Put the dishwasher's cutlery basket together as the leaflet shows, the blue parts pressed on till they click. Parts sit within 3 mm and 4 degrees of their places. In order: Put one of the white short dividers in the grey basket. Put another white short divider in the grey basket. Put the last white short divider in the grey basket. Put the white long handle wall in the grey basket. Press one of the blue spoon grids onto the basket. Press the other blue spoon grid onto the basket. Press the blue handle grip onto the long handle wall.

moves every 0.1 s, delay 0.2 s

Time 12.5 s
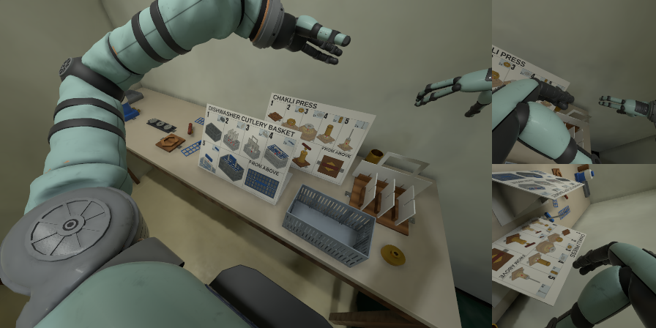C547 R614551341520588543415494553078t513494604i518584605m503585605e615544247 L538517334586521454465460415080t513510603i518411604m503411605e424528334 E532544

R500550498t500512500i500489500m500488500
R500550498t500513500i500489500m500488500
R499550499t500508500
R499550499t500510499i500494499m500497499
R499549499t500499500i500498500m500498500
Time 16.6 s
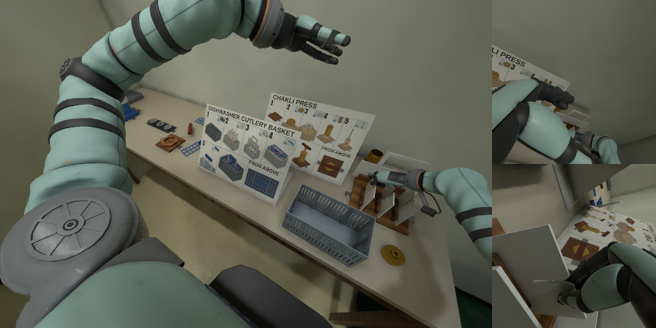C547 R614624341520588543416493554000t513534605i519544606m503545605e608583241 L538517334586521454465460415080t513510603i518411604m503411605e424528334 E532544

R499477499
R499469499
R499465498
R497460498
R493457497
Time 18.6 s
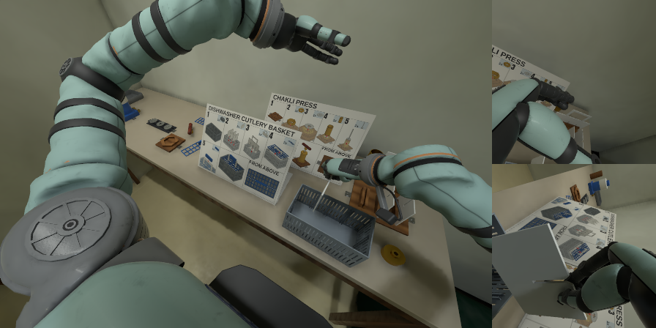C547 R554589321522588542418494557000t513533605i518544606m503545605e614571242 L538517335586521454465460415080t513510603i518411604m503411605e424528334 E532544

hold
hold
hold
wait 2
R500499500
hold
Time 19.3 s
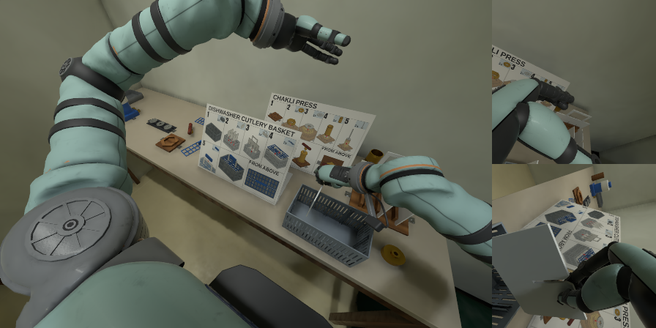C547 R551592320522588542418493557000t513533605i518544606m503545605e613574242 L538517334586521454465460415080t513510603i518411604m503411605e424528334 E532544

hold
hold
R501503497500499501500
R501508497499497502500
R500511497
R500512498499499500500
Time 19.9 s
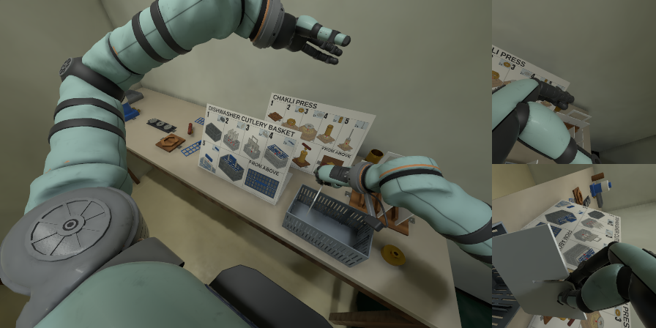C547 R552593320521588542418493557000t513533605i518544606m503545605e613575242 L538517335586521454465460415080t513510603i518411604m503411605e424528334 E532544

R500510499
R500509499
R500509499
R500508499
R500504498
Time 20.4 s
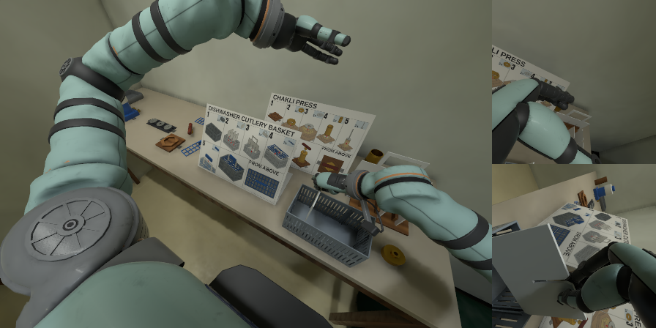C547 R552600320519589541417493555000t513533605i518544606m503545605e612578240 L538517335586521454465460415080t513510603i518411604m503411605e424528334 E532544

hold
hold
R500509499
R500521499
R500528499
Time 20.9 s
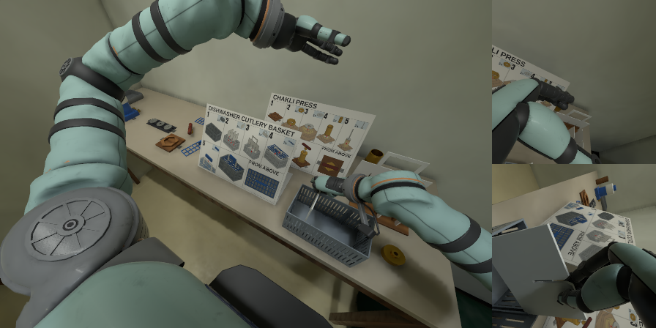C547 R552603320519589541417493555000t513533605i518544606m503545605e612580239 L538517335586521454465460415080t513510603i518411604m503411605e424528334 E532544

R500531499
R500530499t502511497i499492497
R500527499e492519492
R500520498
R500512498
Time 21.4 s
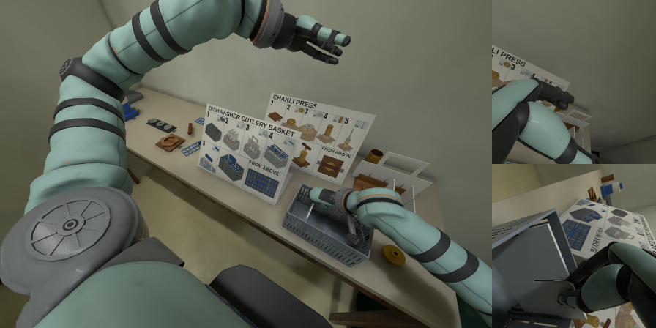C547 R552618320519589540417493555000t513533605i518544606m503545605e609589235 L538517335586522454465460415080t513510603i518411604m503411605e424528334 E532544

R500504499
hold
hold
E492500
R500499499 E469501
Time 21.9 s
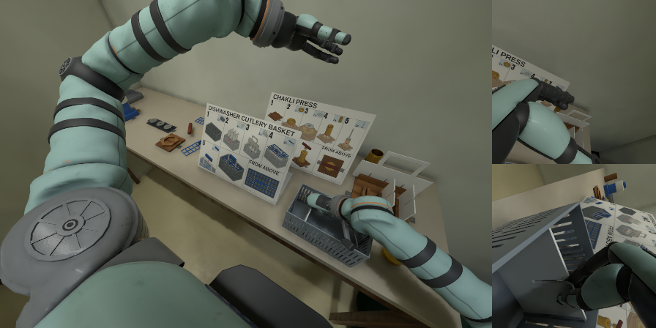C547 R552624320519589541417493555000t513533605i519544606m503545605e607593233 L538517334586521454465460415080t513510603i518411604m503411605e424527334 E532544

E436503
E404504
E383505
E380506
E393505
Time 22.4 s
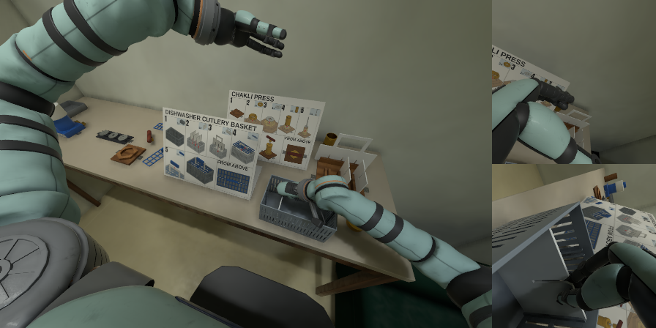C548 R524624331507589544404493528000t513533605i519544606m503545605e601593264 L507516341596521481491460409080t513510603i518411604m503411605e398527309 E515545

E423504
hold
hold
hold
hold
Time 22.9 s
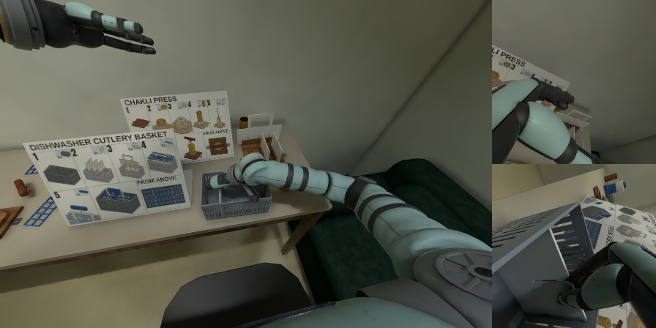C550 R476624332486589543402493483000t513533605i519544606m503545605e576592306 L456516333594521526533460415080t513510603i518411604m503411605e374527255 E489546

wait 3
R501500499t501507498i499496498m500498499
R501501499t500501500i500499500m500499500
Rt500499500i500501500m500501500
R501498499t500498500i500501500m500502500
R501489499t500498499i500502499m500503499
R501478500t501498500i500506501m500503500
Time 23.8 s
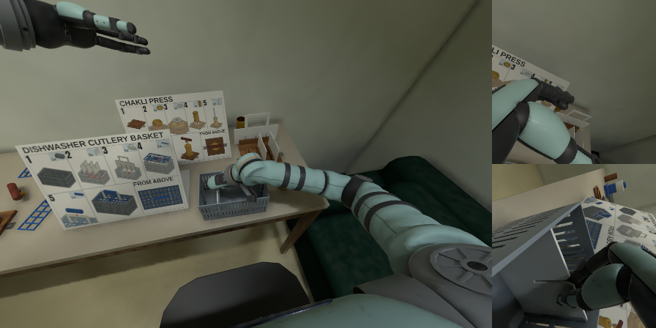C550 R475624332486589543402493482001t513532606i519546607m503545606e575593307 L455516333594521527534460415080t513510603i518411604m503411605e373527254 E488546

R502469501t500493499i500509498m500507500
R504464503t500488499i500517498m500512500
R512467514t500490499i500513498m500509500
R521473527t500494500i500508500
R527483535501500501500t500498500
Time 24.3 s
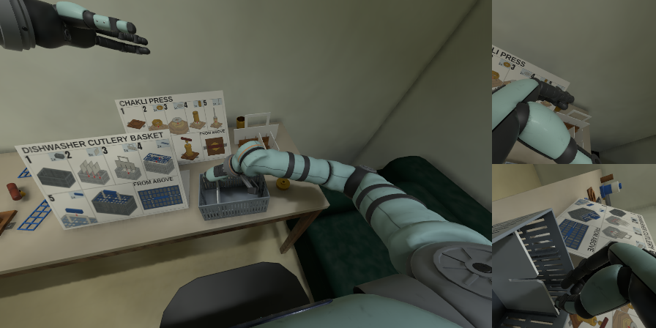C550 R476614332486589543402493482010t513528605i518549606m503551605e576586311 L455516333594521527534460415080t513510603i518411604m503411605e373527254 E488546

R529491539i500499500
R530496540
R530498539501499500500e511495497
R530499539
R530499539
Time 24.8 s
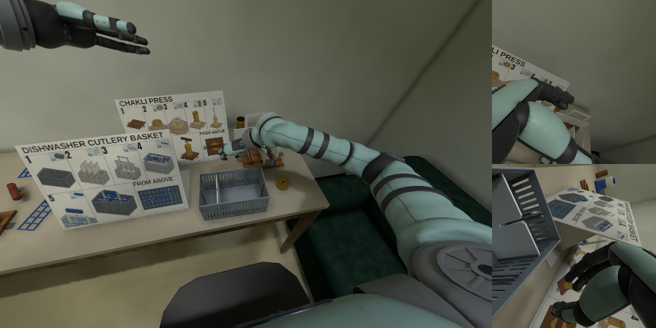C550 R490604352485589543402493481027t513520605i518559605m503558605e585576313 L455516333594522527534460415080t513510603i518411604m503411605e373527254 E488546

R529499539
R529499540501500500500
R530500540
R529503538502500500500
R526509534
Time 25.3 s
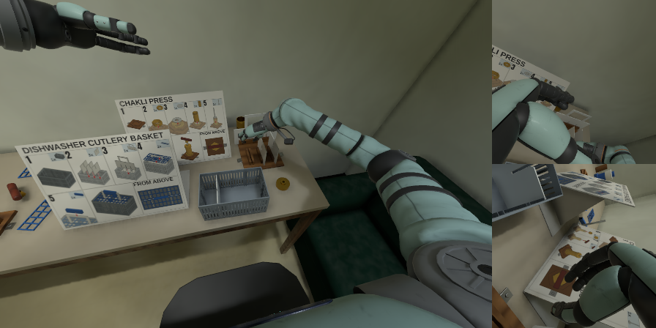C550 R506604374484589544402492480027t513520605i518559605m503558605e587574313 L455516333594522527534460415080t513510603i518411604m503411605e373527254 E488546

R522515529
R514517518
R506517508
R502510502
hold
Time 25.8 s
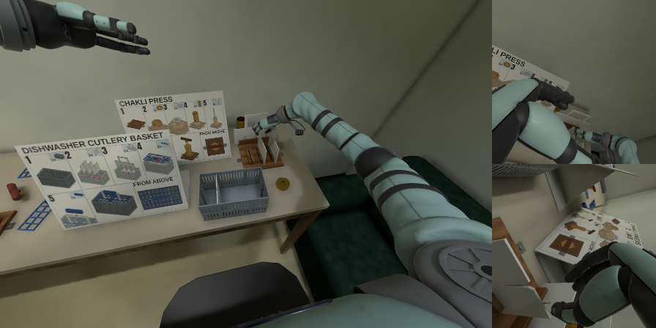C550 R519611392483588544402492479027t513520605i518559605m503558605e581575315 L455516333594522527534460415080t513510603i518411604m503411605e373527253 E488546

hold
hold
hold
hold
hold
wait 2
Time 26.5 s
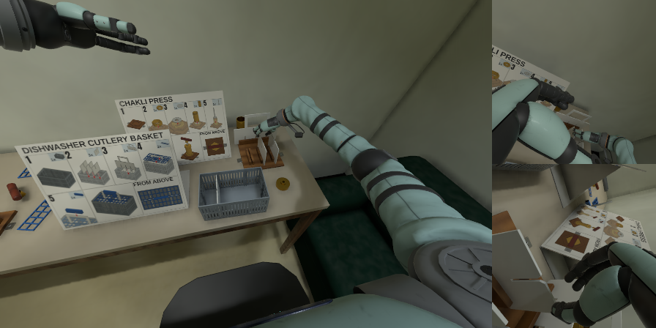C550 R519614393484588545402493480027t513520605i518559605m503558605e580576315 L455516333594522527534460415080t513510603i518411604m503411605e373527254 E488546

R499504499t500505500i500496500m501495500
R499510498
R499514498500500499500t500505500m500495500
R500515499t500505500i500496500m500495500
R500512499t500504500i500496500m500495500
R500507498t500504500i500496500m500495500
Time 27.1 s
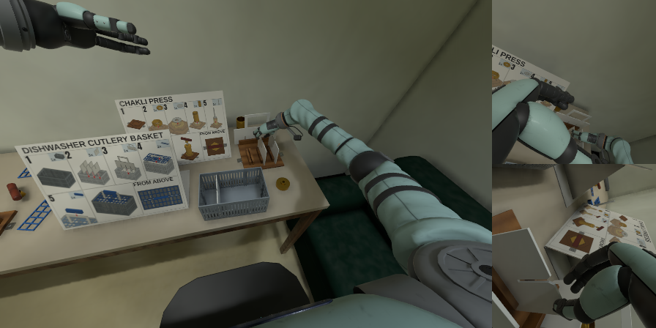C550 R519618393484588545402493480018t513524605i518555605m504554605e579578314 L455516333594522527534460415080t513510603i518411604m503411605e373527254 E488546

R500503498t500505500i500496500m500494500
Rt499505500i500496500m500494500
Rt499505500i500496500m500494500
Rt500505500i500495500
Rt500500499i500495500m500499499
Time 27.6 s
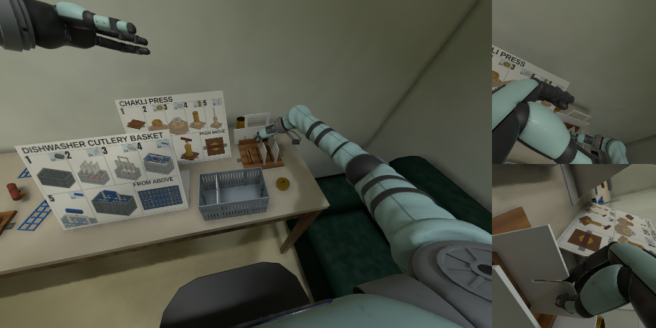C550 R519623393485588545402493480005t513530605i518549605m503546606e577580314 L455516333594522527534460415080t513510603i518411604m503411605e373527254 E488546

Rt500500499i500495500
Rt500505498i499499499m500496498
Rt501510498i499498499
Rt501512497i499497498m500495499
hold
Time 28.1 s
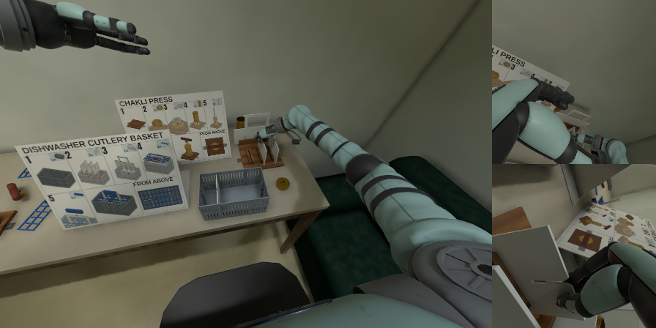C550 R519623393485588545402493480001t513531605i518544605m503544605e577580314 L455516333594522527534460415080t513510603i518411604m503411605e373527254 E488546

R501496499m501494497
R501487499
R500476499
R500469498
R501465498
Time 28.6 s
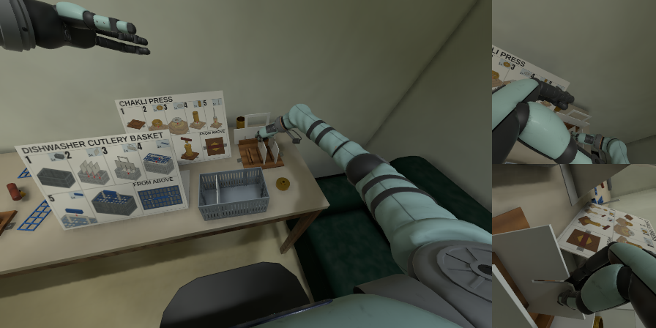C550 R519620393485588545402494480000t513533605i517544605m503544606e578579314 L455516333594522527534460415080t513510603i518411604m503411605e373527253 E488546

R499460496
R497456493
R493456484499501500500
R487459473t499509497i500495498m500496498e516482499
R482467464500501501500e517485497
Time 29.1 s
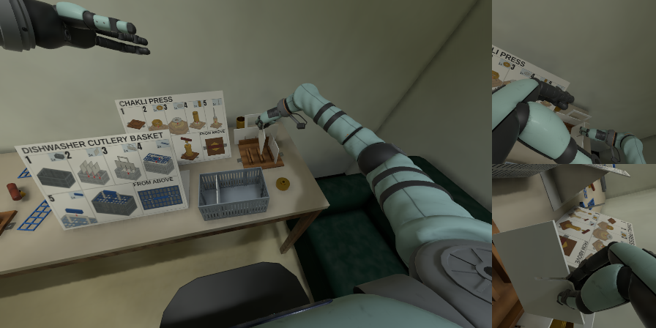C550 R518601391485588545402494480000t513533605i517545605m504543606e583570316 L455516333594522527534460415080t513510603i518411604m503411605e373527253 E488546

R480477458
R478485455
R477491454499501500500
R476495453
R475498452
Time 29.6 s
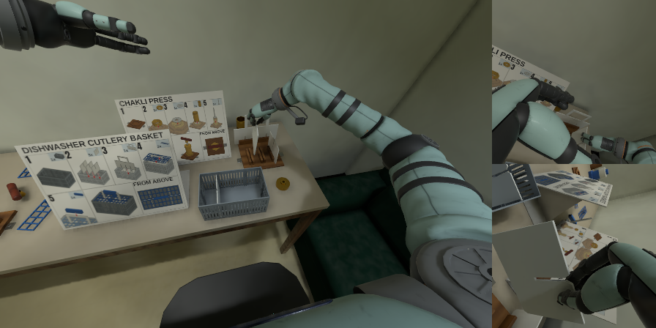C550 R508585372486588546402493482000t513533605i518545605m503543606e592563314 L455516333594522527534460415080t513510603i518411604m503411605e373527254 E488546

R476500452500500501500
R477500453500501501500
R478504455
R480508460499500500500
R487512473
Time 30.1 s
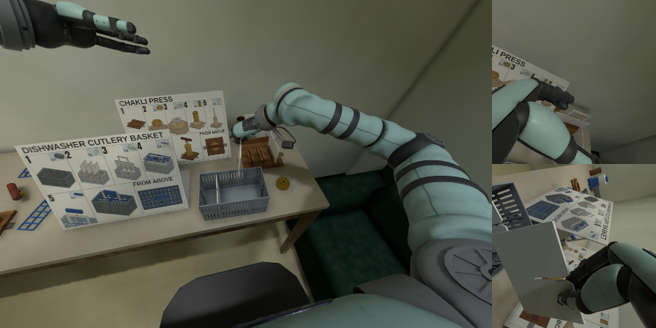C550 R495585346487588546401493485000t513533605i518545605m503543606e592562314 L455516333594522527534460415080t513510603i518411604m503411605e373527254 E488546

R493514485
R498509493
hold
hold
hold
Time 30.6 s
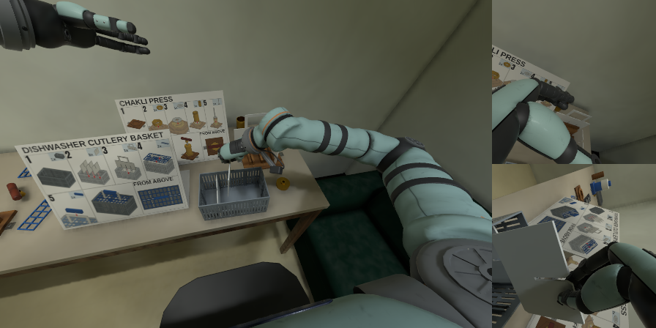C550 R489591334487588546401493485000t513533605i518545605m503543606e588566315 L455516333594521527534460415080t513510603i518411604m503411605e373527254 E488546

R500501499500497499500
R500503499500495497500
R501503499499494496500
R501503499499493496500
R501505500500493497500
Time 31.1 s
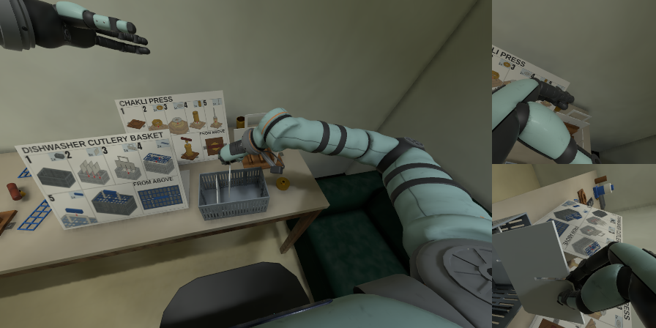C550 R489592334487588545402495481000t513533605i518545605m503543606e588566315 L455516333594522527534460415080t513510603i518411604m503411605e373527254 E488546

R501507499500495497500
R501509499500497498500
R501508499
R501504499500500500500
hold
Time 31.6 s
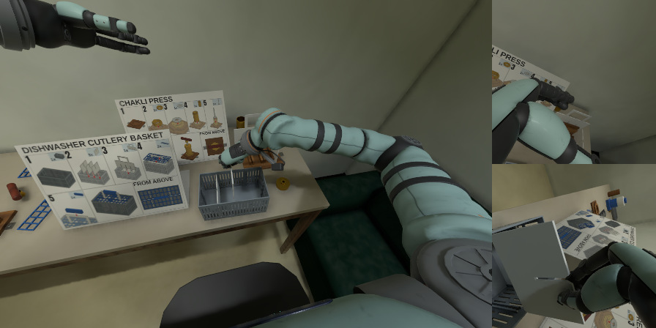C550 R489596334488590543404501471000t513533605i518545605m503543606e587566315 L455516333594522527534460415080t513510603i518411604m503411605e373527254 E488546

hold
R501502499
R501505499
R500507499t498509497m500497499
R500507499
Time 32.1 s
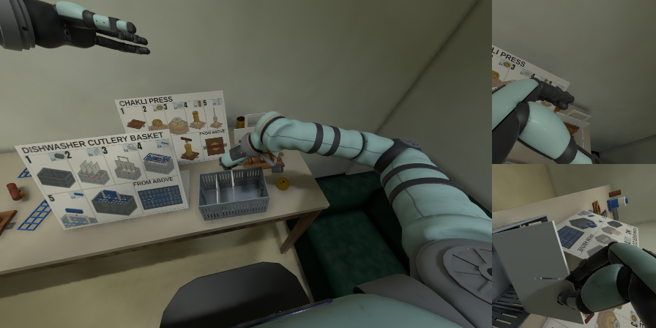C550 R489598334488590543404501471000t513533605i518545605m503543606e587567315 L455516333594521527534460415080t513510603i518411604m503411605e373527254 E488546

hold
R501500498
hold
hold
R501509499
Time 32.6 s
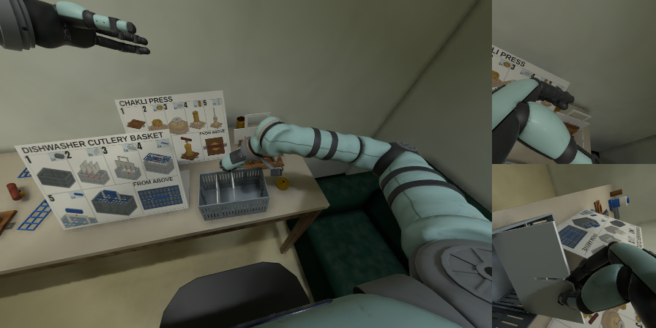C550 R489601334488590543404501471000t512533605i518545605m503544606e587569314 L455516333594522527534460415080t513510603i518411604m503411605e373527254 E488546

R501521499
R500528499e498522492
R500531499e498524491
R501530499e498521491
R501527499
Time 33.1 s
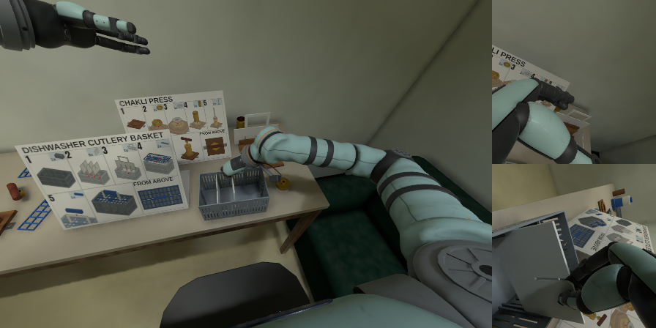C550 R489610334488590543404501471000t512533605i518545605m503544606e587575312 L455516333594522527534460415080t513510603i518411604m503411605e373527254 E488546

R501520499
R501512498
R500505499
hold
hold
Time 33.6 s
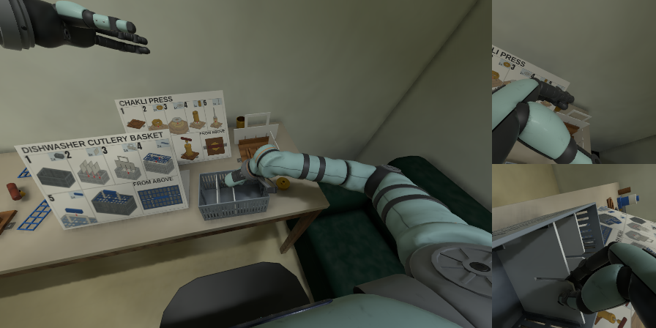C550 R489623334488590543404501471000t512533605i518545605m503544606e587584308 L455516333594522527534460415080t513510603i518411604m503411605e373527254 E488546

R501500499t499506498i500496499
R501501499t500502499i500499499m500499499
Rt500499500i500501500m500501500
R501498499t500499500i500502500m500502500
R501489499t500498500i500502500m500502500
R500477500t500498500i500502500m500503500
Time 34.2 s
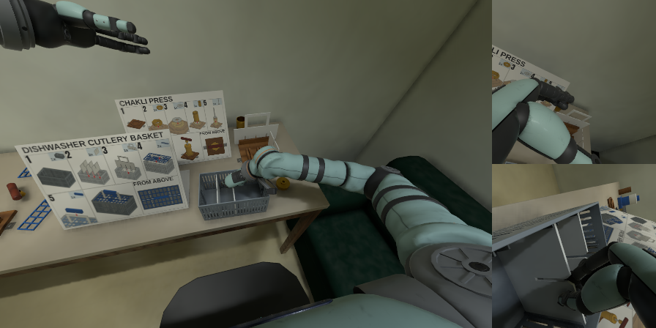C550 R489624334488589543404501471000t512532605i518546605m503544606e587584308 L455516333594521527534460415080t513510603i518411604m503411605e373527254 E488546

R501469501t500495500i500505500m500507500
R503465503t500490499i500511500m500512499
R512467515500501500500t501490500m500511499
R521473527500501501500
R526483535500501502500
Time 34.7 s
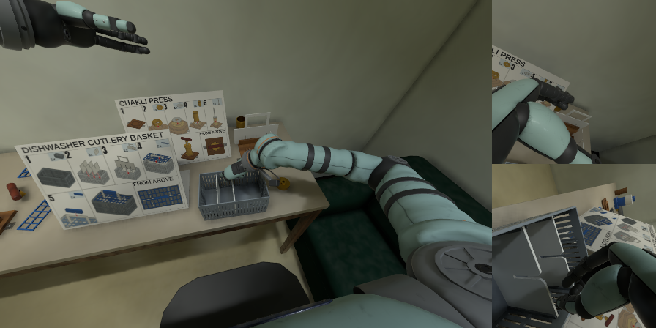C550 R490612335488590543404501471012t512527605i518552605m503552606e588576311 L455516333594521527534460415080t513510603i518411604m503411605e373527254 E488546

R529492539500502502500t500499500
R530497540500502502500
R529499540500502502500
R529499540501502501500
R529499540501502501500
